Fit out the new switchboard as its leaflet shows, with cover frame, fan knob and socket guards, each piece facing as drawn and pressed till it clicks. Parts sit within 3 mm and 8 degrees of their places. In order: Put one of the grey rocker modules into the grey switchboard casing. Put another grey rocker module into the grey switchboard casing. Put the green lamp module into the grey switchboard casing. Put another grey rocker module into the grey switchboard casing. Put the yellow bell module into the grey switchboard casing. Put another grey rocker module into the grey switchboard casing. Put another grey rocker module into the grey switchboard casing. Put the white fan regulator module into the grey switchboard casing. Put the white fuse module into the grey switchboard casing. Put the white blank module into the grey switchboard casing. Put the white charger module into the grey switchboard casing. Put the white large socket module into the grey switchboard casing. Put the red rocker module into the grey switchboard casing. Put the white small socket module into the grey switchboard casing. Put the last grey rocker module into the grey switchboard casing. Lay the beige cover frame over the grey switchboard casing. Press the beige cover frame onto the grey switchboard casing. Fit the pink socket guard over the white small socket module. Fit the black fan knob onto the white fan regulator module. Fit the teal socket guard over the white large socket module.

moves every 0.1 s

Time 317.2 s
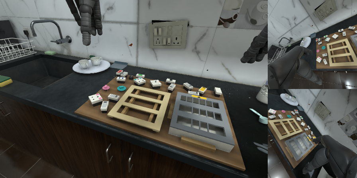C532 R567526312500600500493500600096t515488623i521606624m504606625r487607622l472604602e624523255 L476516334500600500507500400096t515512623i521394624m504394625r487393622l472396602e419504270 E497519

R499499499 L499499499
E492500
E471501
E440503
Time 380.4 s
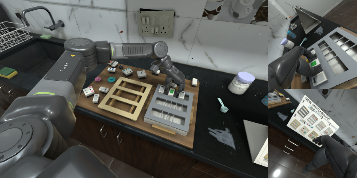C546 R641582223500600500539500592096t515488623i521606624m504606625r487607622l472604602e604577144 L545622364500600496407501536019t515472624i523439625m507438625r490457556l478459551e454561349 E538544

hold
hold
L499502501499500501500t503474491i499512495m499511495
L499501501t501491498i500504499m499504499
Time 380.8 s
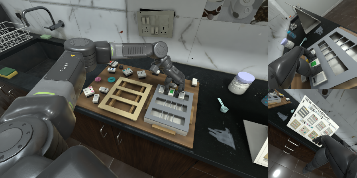C546 R641582223500600500539500592096t515488623i521606624m504606625r487607622l472604602e604578144 L545622364499600496407501536019t515472624i523439625m507438625r490457556l478459551e454561349 E538544

Lt500501500i500499500m500499500
Lt500501500i499499500m500499500
Lt500501500i499498500m500498500
L498500500t500502500i499498500m500497500
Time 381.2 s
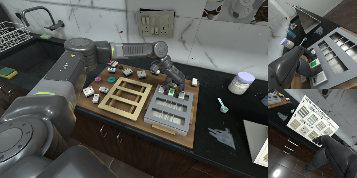C546 R641582223500600500539500592096t515488623i521606624m504606625r487607622l472604602e604578144 L545622364499600496407501536023t515474625i523437626m507437625r490457556l478459551e454561349 E538544

L498495500t500505500i500493500m500493500r500501501l500501501
L499489501t500504500m500492501r500501502
L502485506501500500500t500501500i501496500m500493501r500502506l500501504
L503485514501499500500m499498500r500501504
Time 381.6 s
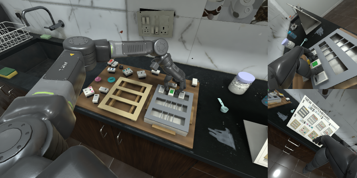C546 R641582223500600500539500592096t515488623i521606624m504606625r487607622l472604602e604578144 L545618364499600496407500536034t515478625i523430626m507429625r490458558l478460552e454560349 E538544

L507492526501498500500t500498500m499501500r500501507l501501506
L509499535502497500500r500501505e523500500
L510508537502497500500m500501500r500501504l501501504e525504498
L508514532502498499500l500500502e524508498
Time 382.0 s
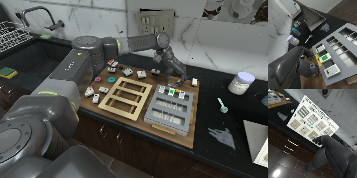C546 R641582223500600500539500592096t515488623i521606624m504606625r487607622l472604602e604578144 L548617377499600498406500533031t515476625i524430626m506430625r490460565l479461558e462560349 E538544

L504515520
L501510509501499500500
L499505503
hold
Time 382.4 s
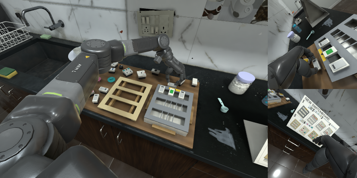C546 R640582223500600500539500592096t515488623i521606624m504606625r487607622l472604602e604578144 L549622382499600499405499532031t515476625i524430626m506430625r490460565l479461559e467563349 E538544

hold
Lr500500501
hold
Lt500505500i500495500m500495500
Lt500511500i500489500m500489500
Lt500514500i500486500m500486500
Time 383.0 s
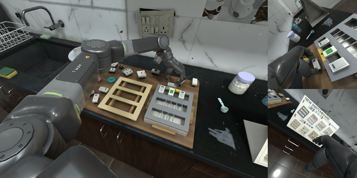C546 R640582223500600500539500592096t515488623i521606624m504606625r487607622l472604602e604578144 L549622382499600499405499532040t515481625i524425626m506425625r490460566l479461559e467563349 E538544

hold
hold
Li500499500
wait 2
L500500500
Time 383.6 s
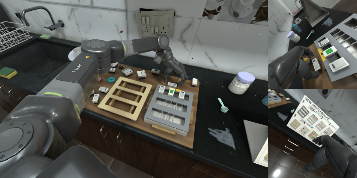C546 R640582223500600500539500592096t515488623i521606624m504606625r487607622l472604602e604578144 L549622382499600499405499532061t515491625i524416626m506415625r490460566l479461559e467563349 E538544

L500502499501499499500
L501505499
L500508500
L499509501
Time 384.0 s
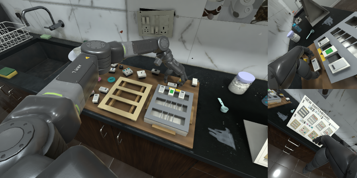C546 R640582223500600500539500592096t515488623i521606624m504606625r487607622l472604602e604578144 L550624382500600500405500531061t515491625i524416626m506415625r490460566l479461559e466564349 E538544

L499507500
L499504500
hold
hold
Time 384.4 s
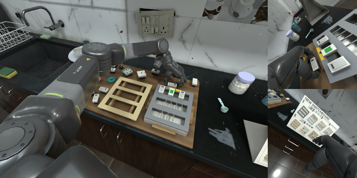C546 R640582223500600500539500592096t515488623i521606624m504606625r487607622l472604602e604578144 L550626382500600500405500531061t515491625i524416626m506415625r490460566l479461559e467565348 E538544

hold
Lt500495500i500504500m500505500
hold
Lt500495500i500505500m500505500
Lt500496500i500505500m500505500
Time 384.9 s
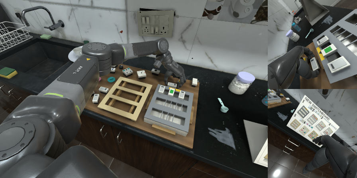C546 R640582223500600500539500592096t515488623i521606624m504606625r487607622l472604602e604578144 L550626382500600500405500531051t515486625i524420626m506421625r490460566l479461559e467565348 E538544

Lt500496500i500505500m500505500
Lt500496500i500506500m500505500
Lt500501500i500506500m500501500
Lt500496499i500502499m500502499
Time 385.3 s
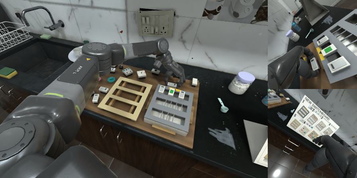C546 R640582223500600500539500592096t515488623i521606624m504606625r487607622l472604602e604578144 L550626382500600500405500531046t515486625i524426626m506424625r490460566l479461559e467565348 E538544

Lt501486498i499505499m500505499r500500497l500500498
Lt502476495i499508498m500509497l501500497
L499496500t502476495i499511498m500510497r500500497
L499490500t502476495i499513498m500512497r500500497l501499497
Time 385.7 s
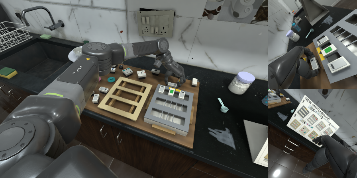C546 R640582223500600500539500592096t515488623i521606624m504606625r487607622l472604602e604578144 L550626382500600500405500531043t515483624i524425625m507425625r490460563l479461557e467565348 E538544

L499479498500496500500r500500497
L499469495500491500500m499512497r500500497l500500498
L498464492500482500500r500500497l500500498e477474503
L498467488500472500500e471467501
